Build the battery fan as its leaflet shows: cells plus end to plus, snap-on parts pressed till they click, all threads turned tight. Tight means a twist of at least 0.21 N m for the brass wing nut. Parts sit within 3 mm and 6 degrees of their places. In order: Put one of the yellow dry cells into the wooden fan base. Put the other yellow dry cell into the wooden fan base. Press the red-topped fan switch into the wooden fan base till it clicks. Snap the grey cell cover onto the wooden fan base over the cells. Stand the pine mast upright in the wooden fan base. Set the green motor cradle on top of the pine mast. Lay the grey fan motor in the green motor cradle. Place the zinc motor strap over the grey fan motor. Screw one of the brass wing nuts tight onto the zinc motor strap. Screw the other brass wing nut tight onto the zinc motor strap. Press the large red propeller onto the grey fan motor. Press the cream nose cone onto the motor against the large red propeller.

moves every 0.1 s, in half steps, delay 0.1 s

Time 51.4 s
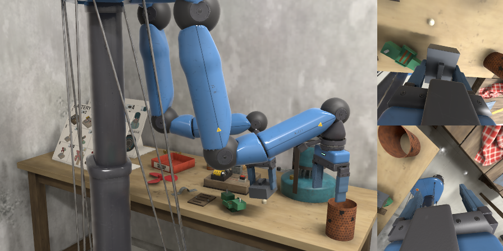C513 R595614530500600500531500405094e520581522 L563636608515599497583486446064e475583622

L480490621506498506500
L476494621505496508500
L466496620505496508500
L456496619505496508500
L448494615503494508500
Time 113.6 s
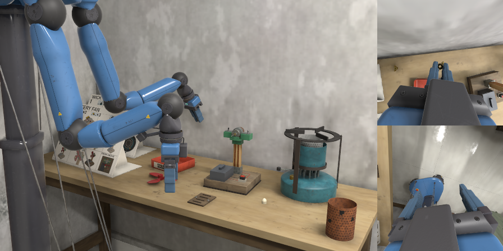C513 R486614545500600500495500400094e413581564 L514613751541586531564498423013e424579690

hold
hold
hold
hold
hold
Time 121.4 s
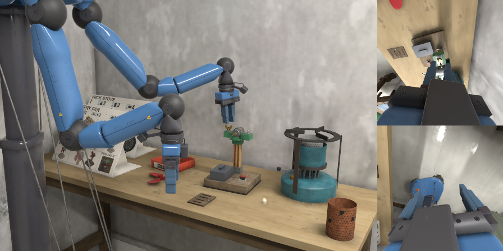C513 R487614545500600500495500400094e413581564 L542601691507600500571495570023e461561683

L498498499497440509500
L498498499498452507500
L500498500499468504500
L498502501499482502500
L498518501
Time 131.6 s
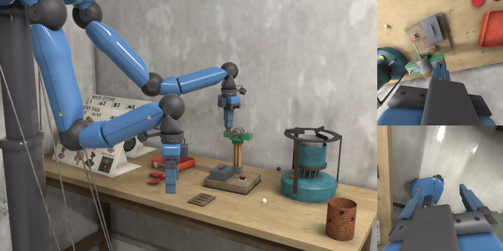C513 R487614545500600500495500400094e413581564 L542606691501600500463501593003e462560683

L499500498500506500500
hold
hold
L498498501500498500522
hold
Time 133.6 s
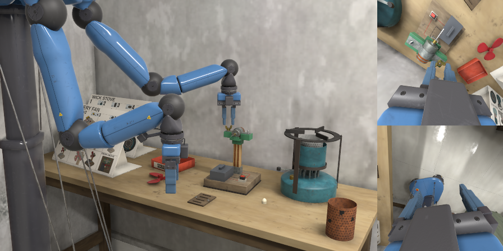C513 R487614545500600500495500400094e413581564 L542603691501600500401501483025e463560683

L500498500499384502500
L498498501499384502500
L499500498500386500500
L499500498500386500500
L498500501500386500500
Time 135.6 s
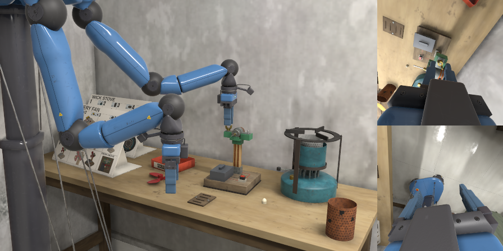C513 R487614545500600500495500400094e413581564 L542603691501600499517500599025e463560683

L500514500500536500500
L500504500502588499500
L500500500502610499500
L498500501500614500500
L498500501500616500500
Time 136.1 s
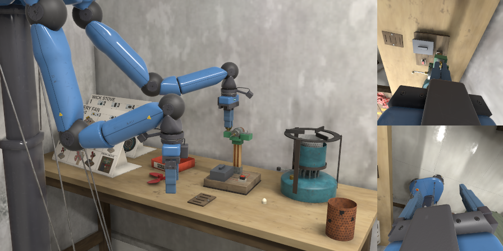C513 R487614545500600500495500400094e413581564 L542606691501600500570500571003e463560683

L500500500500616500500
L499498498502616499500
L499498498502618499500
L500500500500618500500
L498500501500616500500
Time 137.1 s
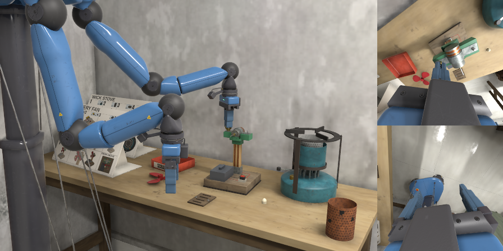C513 R487614545500600500495500400094e413581564 L542606691500600500512500401003e463559683

L499498498500616500500
L500498500500616500500
L500500500499616498500
L500500500499616498500
L499498498501618498500
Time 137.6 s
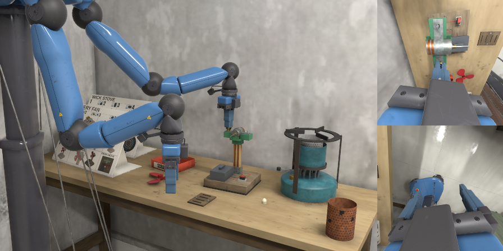C513 R487614545500600500495500400094e414581564 L542606691501600500416500446003e463560683

L499498498502616499500
L500498500500616500500
L500500500500616500500
L500500500500616500500
L498500499500616500500
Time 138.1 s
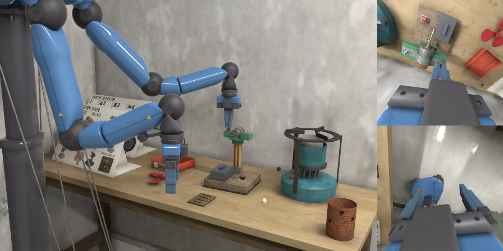C513 R487614545500600500495500400094e414581564 L542606691501600500415501553003e463560682

L498500499500614500500
L498500501500576500500
L500500500500528500500
L500500500498506501500
hold
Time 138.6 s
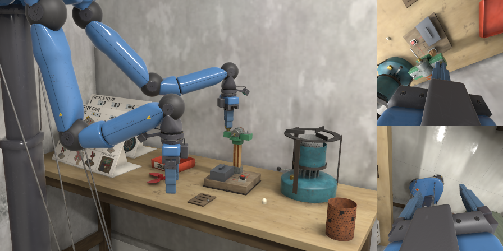C513 R487614545500600500495500400094e413581564 L542606691501600500467500594003e463560683

L498500501500500500522
hold
L499498498
hold
hold
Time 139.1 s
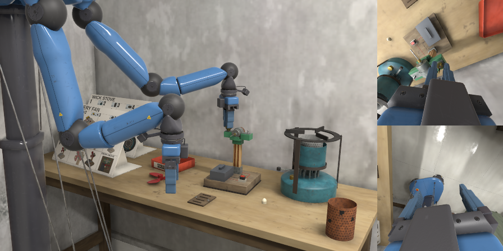C513 R487614545500600500495500400094e413581564 L542606691501600500467501594025e462560682

L500492500500492500500
L498482501500478500500
L498484501500444500500
L500492500498408501500
L500498500498390501500
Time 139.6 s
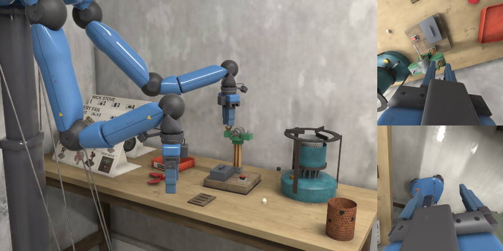C513 R487614545500600500495500400094e414581564 L542603691501600500439501579025e463560683

L500500500498386501500
L500500500500386500500
L498500501501386502500
L498500501498386501500
L500500500498386501500
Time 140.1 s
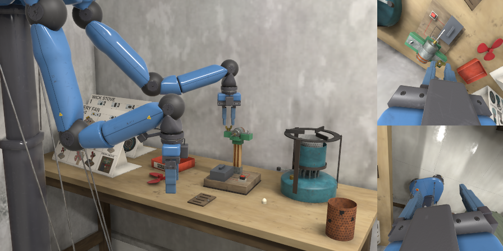C513 R487614545500600500495500400094e413581564 L542603691501600500402501482025e463560683

L500500500498386501500
L500498500500386500500
L500498500500386500500
L500500500498386501500
L498500501498386501500
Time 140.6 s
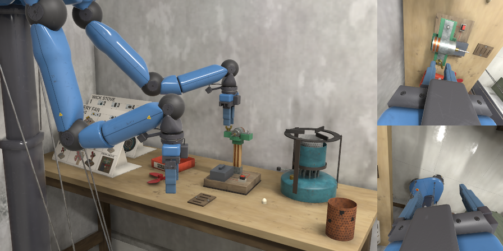C513 R487614545500600500495500400094e413581564 L542603691501600500471500404025e463559683

L498500501500386500500
L500500500500386500500
L500498500498386501500
L500498500498386501500
L500500500498386501500
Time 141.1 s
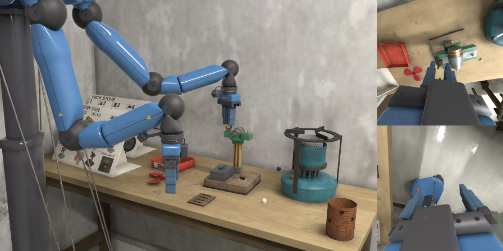C513 R487614545500600500495500400094e413581564 L542603691500600500580500440025e463559683

L499500498500386500500
L500498500500386500500
L498498501498386501500
L498500501498386501500
L500500500500386500500
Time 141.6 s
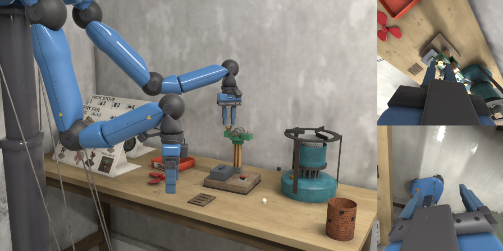C513 R487614545500600500495500400094e414581564 L542603691500600499594500534025e463559683

L500500500500386500500
L500498500500386500500
L500500500500390500500
L499508498500426500500
L498518499500474500476
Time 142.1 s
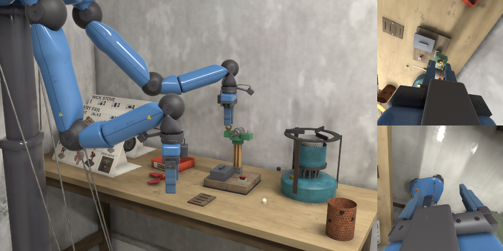C513 R487614545500600500495500400094e413581564 L542603691501600500518500598025e463559683

L500514500500534500500
L501506502500588500500
L500500500500612500500
L500500500500616500500
L499500498499616498500
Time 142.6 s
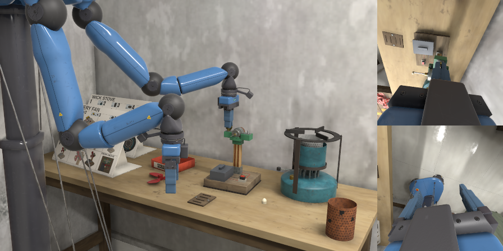C513 R487614545500600500495500400094e413581564 L542606691500600500571500571003e463559683

L499500498499616498500
L500500500502616499500
L500498500502616499500
L499498498500616500500
L500500500500616500500
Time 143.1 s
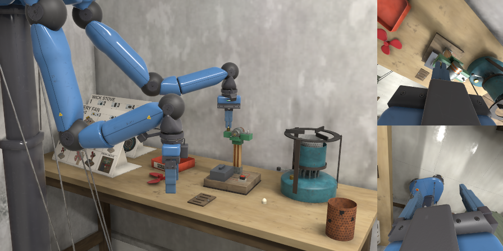C513 R487614545500600500495500400094e413581564 L542606691501600500590499457003e463560682

L498500501500618500500
L498498501500618500500
L498498501502616499500
L500498500502616499500
L500498500502616499500
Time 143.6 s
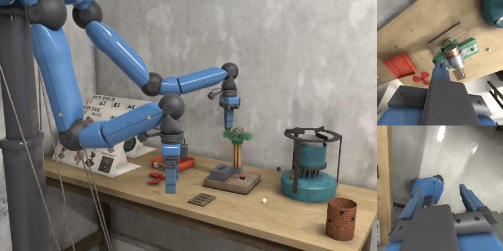C513 R487614545500600500495500400094e414581564 L542606691501600500511500401003e463560682

L500498500502616499500
L500498500500616500500
L500498500500618500500
L500498500501618498500
L499498498501616498500
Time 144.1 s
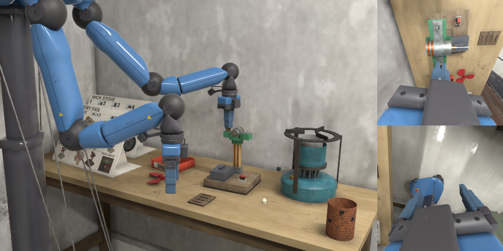C513 R487614545500600500495500400094e414581564 L542606691500600500415500447003e463560682

L498498499500616500500
L498498501500616500500
L500498500500616500500
L500498500500616500500
L500498500499616498500
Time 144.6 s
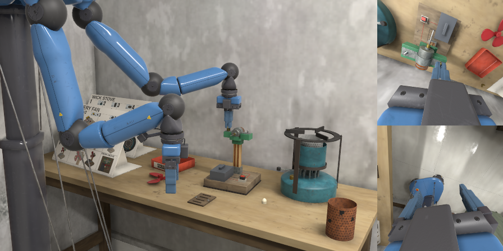C513 R487614545500600500495500400094e413581564 L542606691500600500415500553003e463559682

L498498499499614498500
L498498499500576500500
L499500498500530500500
hold
hold
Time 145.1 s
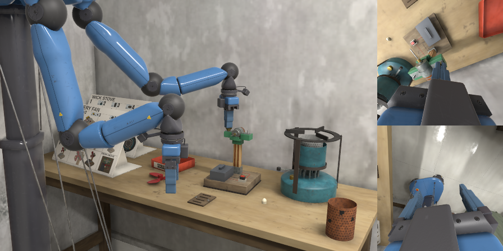C513 R487614545500600500495500400094e414581564 L542606691501600500468500595003e462560682

hold
hold
L500498500500500500522
hold
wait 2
L498500501
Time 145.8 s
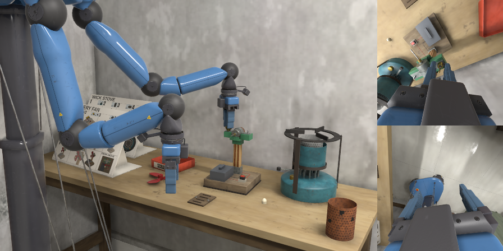C513 R487614545500600500495500400094e413581564 L542606691501600500468500595025e462560682

hold
L500496500498496501500
L500486500498486501500
L500482500500464500500
L500488500500426500500
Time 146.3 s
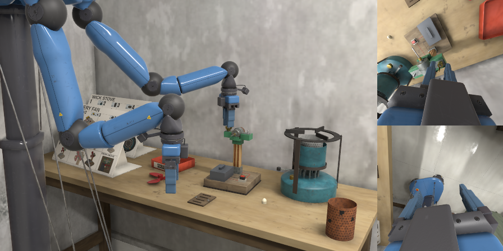C513 R487614545500600500495500400094e414581564 L542604691501600499455501589025e463560683

L500496500500398500500
L498500501500390500500
L498500501498388501500
L500500500498388501500
L500498500500386500500
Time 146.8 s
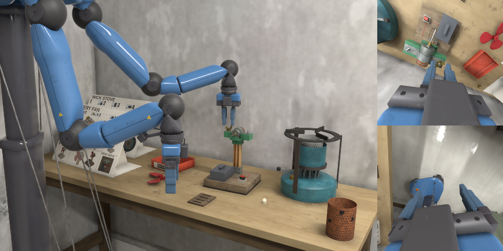C513 R487614545500600500495500400094e413581564 L542604691501600500400501506025e463560683

L500498500500386500500
L500500500498388501500
L500500500498388501500
L498500501498388501500
L498500501498388501500
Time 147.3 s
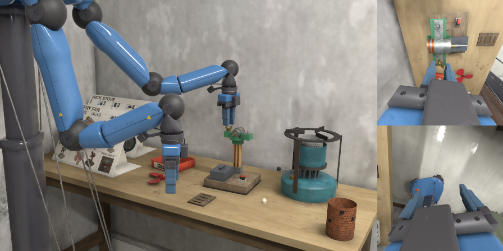C513 R487614545500600500495500400094e413581564 L542603691501600500448500415025e463559683

L500500500500386500500
L500498500500388500500
L499502498498406501500
L498512501498450501500
L500518500500496500476
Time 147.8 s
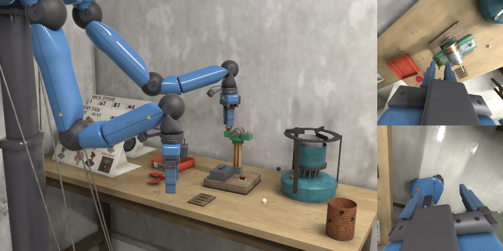C513 R487614545500600500495500400094e413581564 L542605691501600500532500405025e463559683

L500510500500528500500
L500502500500546500500
L500500500500552500500
L498500501500552500500
L498500499500554500500
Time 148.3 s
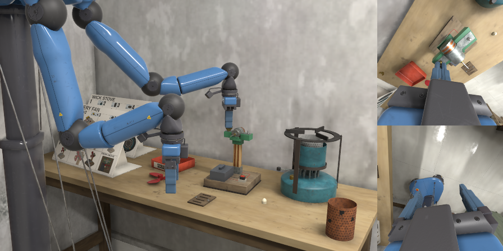C513 R487614545500600500495500400094e414581564 L542606691501600500493500400003e463560683

L499498498502554499500
L499498498500552500500
L499498498500554500500
L499498498500556500500
L499498498500548500500
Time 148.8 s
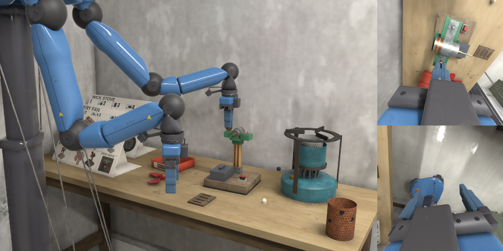C513 R487614545500600500495500400094e414581564 L542606691501600501446501416003e463560682

hold
L499500496498510499500
hold
hold
L499498496498494501500
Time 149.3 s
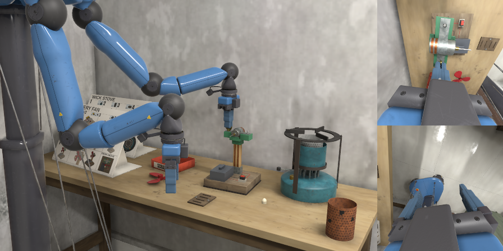C513 R487614545500600500495500400094e414581564 L542606691501600500438501422003e463560683

L499498496498486501522
hold
L499498498500498500500
L500500500
hold
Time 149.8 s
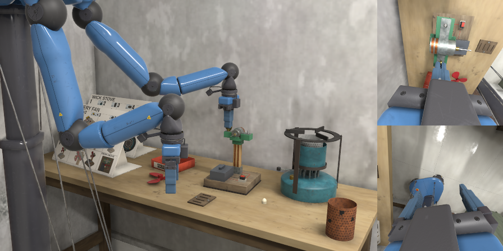C513 R487614545500600500495500400094e413581564 L542606690500600500443501418014e463560682

hold
hold
hold
L500472500
L502446506500498500516
L511452524500490500500
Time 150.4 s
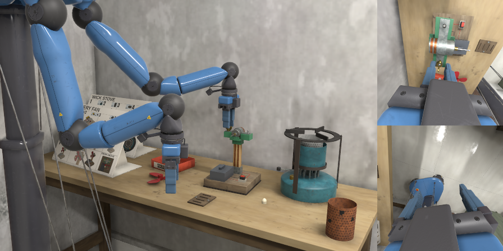C513 R487614545500600500495500400094e414581564 L542602691501600500443501418025e464559683

L520474544500482500500
L523488556499478502500
L522494560499476502500
L514502561500474500500
L501512560501472498500
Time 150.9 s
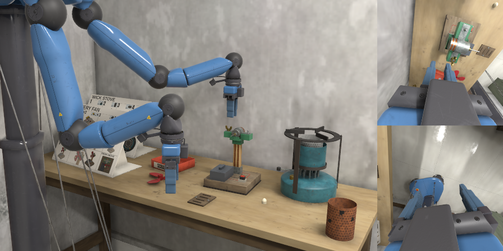C513 R487614545500600500495500400094e413581564 L547597704499600500460499408032e470551690

L488520558502474493500
L481524554502476493500
L475528549502476493500
L471530549502476491500
L468532547502476493500
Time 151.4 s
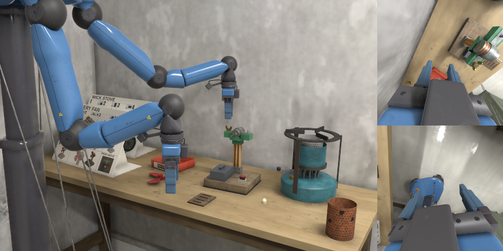C513 R487614545500600500495500400094e413581564 L543603720505600501484502401041e463557696

L468530545502476493500
L466530546503478495500
L463530545501478496500
L465528544501476496500
L463530543501476496500
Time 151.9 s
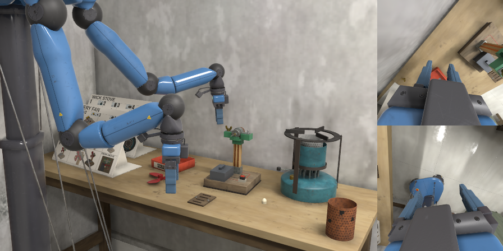C513 R487614545500600500495500400094e414581564 L533612732510599504507503400041e454563699

L463528543501478498500
L461528543499478498500
L461530543499478498500
L460530541499476498500
L458528540499476498500
